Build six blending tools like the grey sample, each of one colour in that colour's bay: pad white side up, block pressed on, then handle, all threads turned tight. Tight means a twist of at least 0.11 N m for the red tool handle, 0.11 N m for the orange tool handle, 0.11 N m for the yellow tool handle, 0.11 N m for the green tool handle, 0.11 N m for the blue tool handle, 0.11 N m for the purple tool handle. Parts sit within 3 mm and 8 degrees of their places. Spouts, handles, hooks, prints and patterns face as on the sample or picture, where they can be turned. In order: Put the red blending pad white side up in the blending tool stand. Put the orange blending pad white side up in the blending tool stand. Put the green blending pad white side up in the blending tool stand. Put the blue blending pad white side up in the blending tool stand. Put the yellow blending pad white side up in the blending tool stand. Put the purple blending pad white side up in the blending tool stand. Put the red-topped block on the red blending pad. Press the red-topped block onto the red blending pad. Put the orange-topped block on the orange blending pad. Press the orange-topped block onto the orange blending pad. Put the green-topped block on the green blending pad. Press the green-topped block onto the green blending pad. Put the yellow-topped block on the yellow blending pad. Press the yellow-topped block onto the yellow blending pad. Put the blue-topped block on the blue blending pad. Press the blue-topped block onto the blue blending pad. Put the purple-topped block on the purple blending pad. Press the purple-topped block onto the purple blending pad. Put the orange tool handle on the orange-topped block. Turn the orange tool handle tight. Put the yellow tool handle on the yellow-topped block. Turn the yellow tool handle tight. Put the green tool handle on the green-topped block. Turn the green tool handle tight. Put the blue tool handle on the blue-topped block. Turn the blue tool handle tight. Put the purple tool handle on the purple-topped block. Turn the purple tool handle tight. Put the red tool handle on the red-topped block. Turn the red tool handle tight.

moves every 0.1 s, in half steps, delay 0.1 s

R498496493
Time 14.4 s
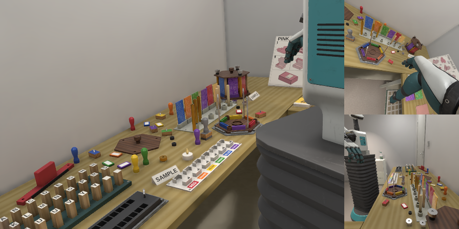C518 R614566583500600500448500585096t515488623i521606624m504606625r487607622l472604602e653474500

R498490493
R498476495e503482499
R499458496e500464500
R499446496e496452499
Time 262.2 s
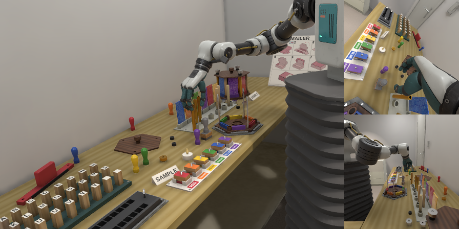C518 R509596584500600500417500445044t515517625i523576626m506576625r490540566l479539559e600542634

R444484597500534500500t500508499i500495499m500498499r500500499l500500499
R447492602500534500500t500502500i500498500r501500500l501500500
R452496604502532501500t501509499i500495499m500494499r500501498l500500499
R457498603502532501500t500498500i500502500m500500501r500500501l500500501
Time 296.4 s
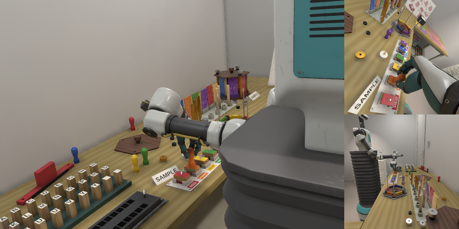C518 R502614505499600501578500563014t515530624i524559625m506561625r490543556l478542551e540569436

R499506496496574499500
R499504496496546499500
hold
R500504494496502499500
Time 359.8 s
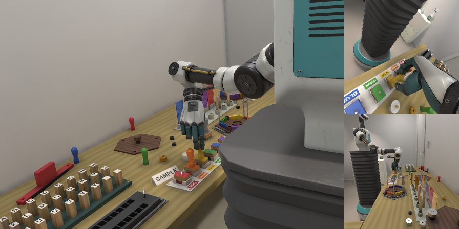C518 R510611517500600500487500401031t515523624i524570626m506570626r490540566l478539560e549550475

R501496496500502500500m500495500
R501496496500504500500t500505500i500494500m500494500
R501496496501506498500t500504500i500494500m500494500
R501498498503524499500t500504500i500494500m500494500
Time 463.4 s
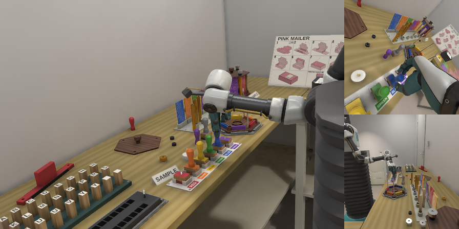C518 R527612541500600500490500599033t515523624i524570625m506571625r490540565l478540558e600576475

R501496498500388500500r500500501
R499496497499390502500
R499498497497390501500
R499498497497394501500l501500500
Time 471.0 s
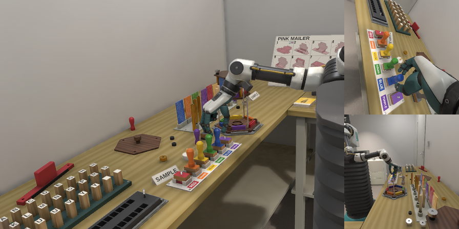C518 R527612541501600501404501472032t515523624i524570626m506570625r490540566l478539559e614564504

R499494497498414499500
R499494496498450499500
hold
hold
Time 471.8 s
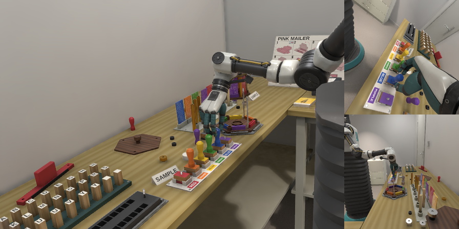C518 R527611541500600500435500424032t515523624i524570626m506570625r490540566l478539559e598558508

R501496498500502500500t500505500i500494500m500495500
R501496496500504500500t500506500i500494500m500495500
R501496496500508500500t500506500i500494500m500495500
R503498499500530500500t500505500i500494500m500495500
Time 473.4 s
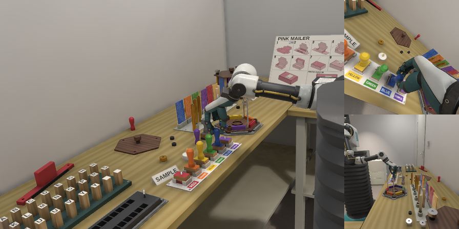C518 R527612541499600499428500570013t512531624i525559626m505560625r490540559l479540554e612575483

R499506497501584498500r500501498l500501498
R499506497501584498500
R499506497499584497500i496485494r500501499
R499506497499584497500
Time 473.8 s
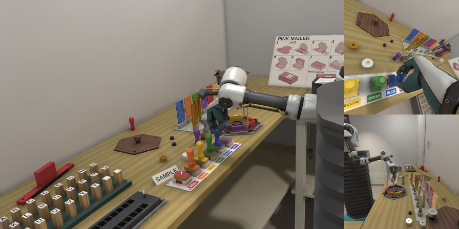C518 R527612542499600500479500598013t513531624i525559626m505559625r490541557l478541552e598576474

R499506497499584497500
R498506495501584498500t508528489r500501499l500501499
R497506497501582498500
R499504497499584497500
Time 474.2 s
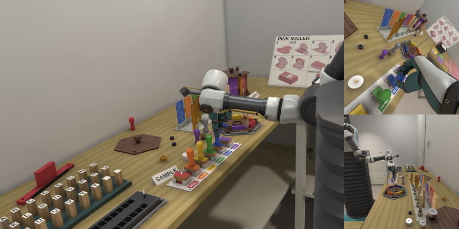C518 R527612541499600500538500592013t513531624i525559626m505560625r490542556l478542551e583571474

R499504497499582497500
R499504497499582497500
R499504497498584499500
R499504497498584499500
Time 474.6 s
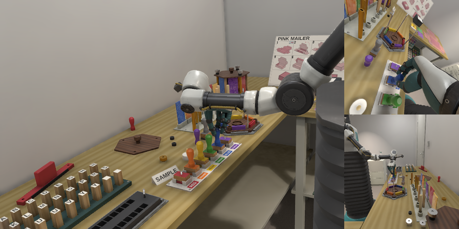C518 R527612542499600501583500555013t513531624i525559626m505560625r490542556l478542551e570561481

R499502497498584499500
R499502496498580499500
R499502496498556499500t509527490i496484494r499501500
R501502496498524499500
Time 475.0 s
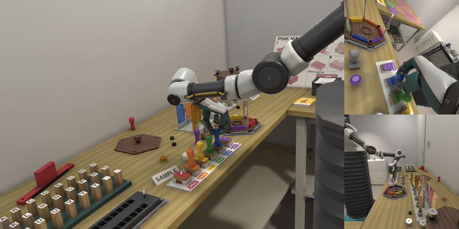C518 R527612542499600501600501501013t513531624i525560626m505560625r490542556l478542551e559547489

hold
hold
R501498496500502500500t506523492i496486495m500491496
R501496498500498500500t502510497i498494498m500496498
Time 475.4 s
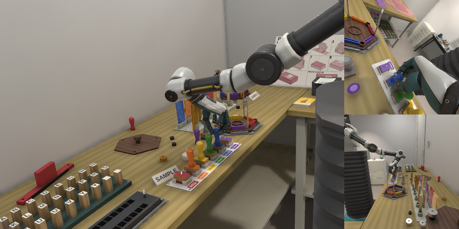C518 R527612541500600500600500496013t515531624i525560626m505559625r490543556l478542551e559546489

R501496498500466500500t499499500i501500500m500501500
R499496496500432500500t499497500i501502500m500503500
R501498492500408500500t499496500i500504500m500505500
R502496494500394500500t500492499i499511499m500511500r500498503l501498503
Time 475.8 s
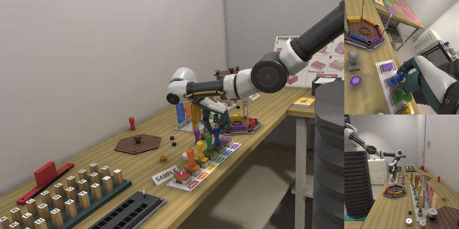C518 R527611542499600500598500518018t515529625i525562626m505561625r490543556l478542551e563553485

R501496496500388500500t500494499i499509499m501510500r500499503l500499503
R503496497500388500500t501497500i499505499m501505500r500498506l500499503
R501498496502388501500r500500504l501497504
R501498498502388501500i500499500r500500503l501498504
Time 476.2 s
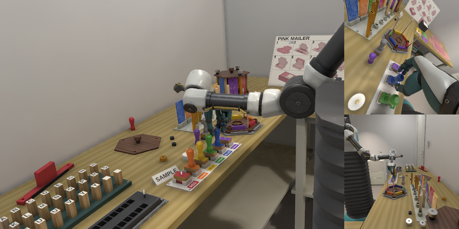C518 R527611541499600499549501587034t515522624i524571625m506571625r490541561l478541554e585571474

R501496498502388501500t500501500r500500502
R501496498500386500500r500500502
R501498498500388500500r500500502l500500502
R501498498500388500500r500500502
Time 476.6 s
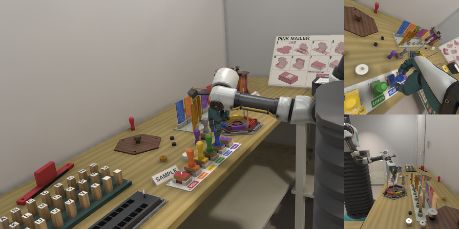C518 R527611541500600499469501595032t515523624i524570625m506570625r490541564l478539558e604576477

R501496498499390502500
R499496497499392502500r500499501
R499498497497394501500
R501498498498398499500
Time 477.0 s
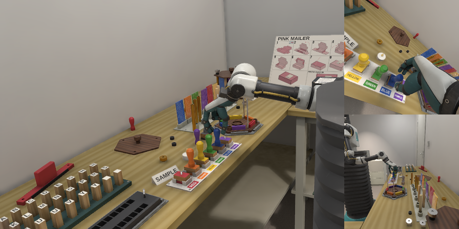C518 R527611541500600501411500545032t515523624i524570625m506570625r490541566l478539559e618571493

R500498500498400499500
R498496499497402501500
R498496499497402501500
R501496498498402499500
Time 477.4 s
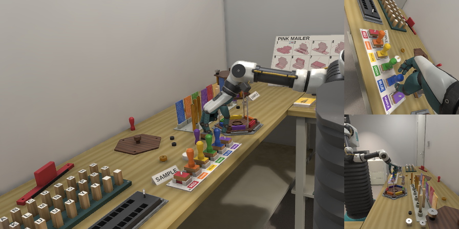C518 R527612541500600501403501475032t515523624i524570625m506570625r490540566l478539559e613563505

R501494498498400499500
R499494497498422499500
R499494497498462499500
R501496496498490499500
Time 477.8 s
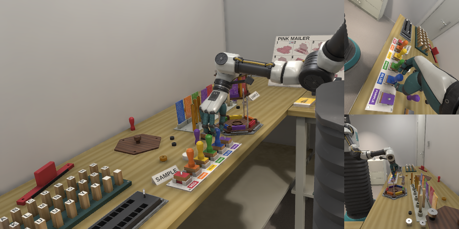C518 R527612542500600501435501424032t515523624i524570625m506570625r490540566l478539559e598558508

hold
Rt500501500i500499500
R501496498500502500500t500505500i500495500m500496500
R499496497500504500500
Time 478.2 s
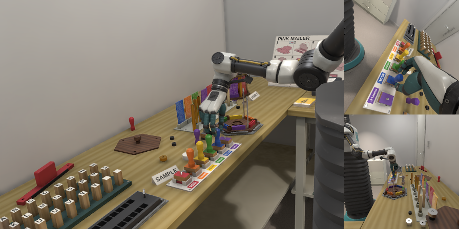C518 R527611541500600500436500424031t515523624i524570625m506570625r490540566l478539559e598558508

R501496496500504500500t500505500i500495500m500496500
R501496496500504500500t500504500i500495500m500496500
R503498499500524500500t500504500i500495500m500496500
R501498498501554498500t500504500i500495500m500496500
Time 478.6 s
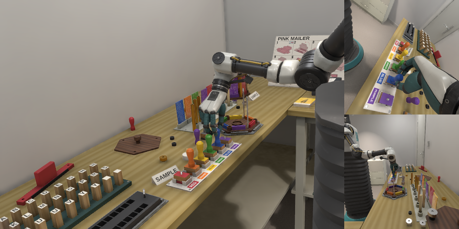C518 R527611541500600500433500426020t515529624i524563625m506565625r490540566l478539559e600559508

R503498497501576498500t500499500i499500500m500496501
R501500496502582501500m500496501
R501502496501582503500t501502500i499498500m501500500
R499504496499582502500t502512497i499493498m500497498r500500499
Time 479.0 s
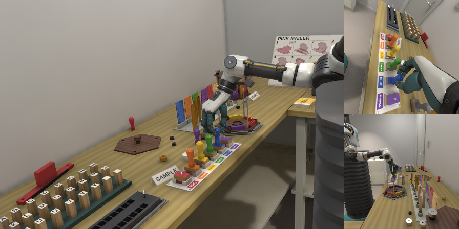C518 R527612542501600500404501471019t514528625i523563626m506561626r490540566l478539559e615564504

R501504498500582500500t503521494i499489497m500493496r500500497l501501498
R501504498500582500500t504528490i498486495m499489495l501501497
R499504497501582498500r500500497
R499504497501582498500m499489495r500500497l501501498
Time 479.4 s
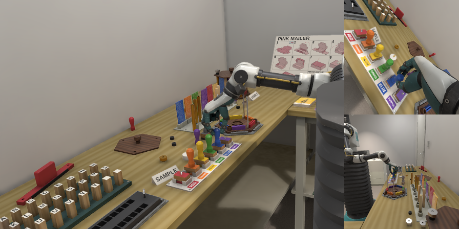C518 R527612541500600499404500529014t513531624i524560625m506561625r490540563l479540557e618571493

R499504497503584499500m500489495l501501498
R501506498503584499500r500500497l500500498
R499506497501584498500
R499506497499582497500r500501497l500500498
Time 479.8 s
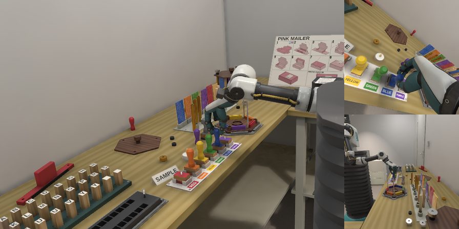C518 R527612541499600500437500578014t513531624i524560625m506561625r490540560l479540554e609576480

R499506497499584497500
R499508497501582498500
R499506497501582498500t506526490r500501498l500501498
R499506497499584497500
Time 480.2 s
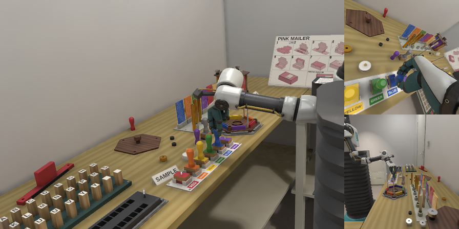C518 R527612541498600500491500600014t512531624i524560625m506561625r490541558l479540553e595575474

R499506497499584497500
R499506497499582497500r500501499
R499506497499582497500
R499504497499584497500
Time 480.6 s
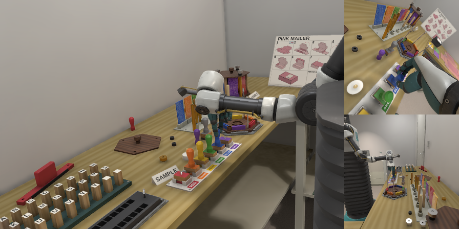C518 R527612542498600500549501587014t513531624i524560625m506561624r490542556l478541551e581569475

R499504497499582497500
R499504497499582497500
R499504497498582499500
R499504496498584499500t508526490
